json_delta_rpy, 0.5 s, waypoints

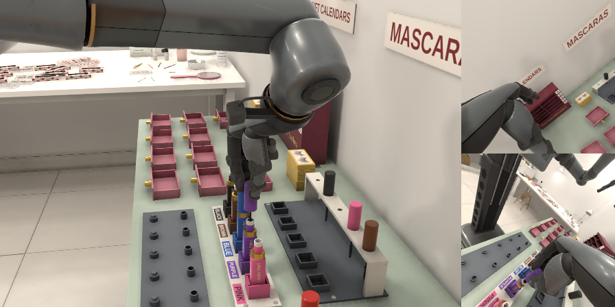R 540 -335 146, 0 3 -100, -31 95 3, 10, tips 17 32 123, 24 58 124, 6 59 125, -14 43 56. L 543 113 391, 0 0 -100, -100 0 0, 96, tips 17 13 122, 29 -106 123, 6 -107 125, -18 -107 121. Base. Camera 442 -925 448, 11 91 -39, 99 -12 0

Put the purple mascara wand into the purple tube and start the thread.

{"right": {"position": {"x": 0.3, "y": -0.6, "z": -17.4}, "rotation": {"roll": -0.9, "pitch": 0.4, "yaw": 19.4}, "grip": 0.00, "thumb": {"thumb_x": 0.5, "thumb_y": 11.6, "thumb_z": -3.6}, "index": {"index_x": 0.1, "index_y": -3.9, "index_z": -1.5}, "middle": {"middle_x": 0.0, "middle_y": -8.8, "middle_z": -3.9}, "ring": {"ring_x": 0.1, "ring_y": -0.1, "ring_z": 0.1}}, "left": {"position": {"x": 0.1, "y": 0.2, "z": 0.7}}, "base": {"forward": -0.2, "left": 0.0, "turn_left": 0.0}}
